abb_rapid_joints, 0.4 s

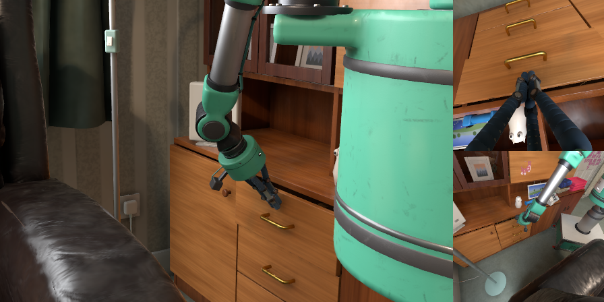R joints -36 64 38 52 -68 42 111, 780 323 103, 45 -45 -77, 35 88 -31, 2. Torso joints 110. Camera -642 167 574, 95 19 -23, 20 -98 2
MoveAbsJ [-36.4,64.4,37.9,52.1,-68.1,42.4,111.1], vmax, fine, tool0;
g_MoveTo 1.8;
Set_torso [109.6];

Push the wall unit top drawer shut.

MoveAbsJ [-35.9,64.5,37.9,52.0,-68.4,42.3,110.9], vmax, fine, tool0;
g_MoveTo 0.0;
